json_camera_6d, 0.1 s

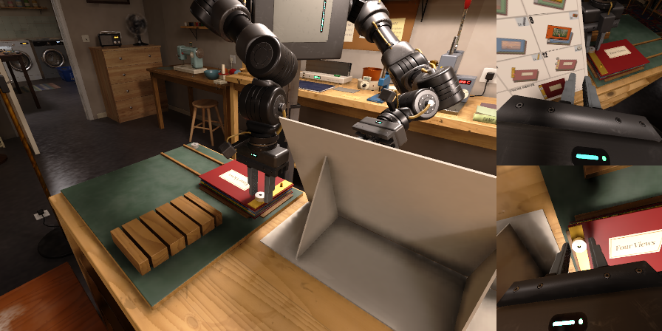R 29 64 613, 0 88 47, -73 -32 60, 34. L 226 -18 609, -80 59 -8, -32 -32 89, 15. Base. Camera 413, 0 -88 -48
{"right": {"position": [0.029, 0.064, 0.613], "rotation": [-0.678, 0.351, -0.646, -0.735, -0.319, 0.599], "gripper": 0.034}, "left": {"position": [0.226, -0.018, 0.609], "rotation": [-0.498, -0.741, -0.451, -0.323, -0.324, 0.889], "gripper": 0.015}, "base": [0.000, 0.000, 0.000]}

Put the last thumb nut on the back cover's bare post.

{"right": {"position": [0.022, 0.048, 0.615], "rotation": [-0.639, 0.351, -0.684, -0.769, -0.283, 0.573], "gripper": 0.037}, "left": {"position": [0.225, -0.018, 0.609], "rotation": [-0.498, -0.741, -0.450, -0.323, -0.324, 0.889], "gripper": 0.015}, "base": [0.000, 0.000, 0.000]}
